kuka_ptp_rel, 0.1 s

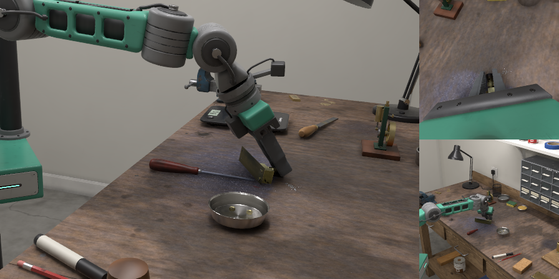R joints -39 35 29 37 -29 47 -11, 548 549 25, 14 54 -83, 97 -23 2, 20. Torso joints 423. Camera 1207 6 338, -82 48 -31, 49 87 6

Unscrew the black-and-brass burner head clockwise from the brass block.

PTP_REL {A1 1.02, A2 5.45, A3 -5.23, A4 -1.90, A5 -5.12, A6 1.51, A7 5.91}
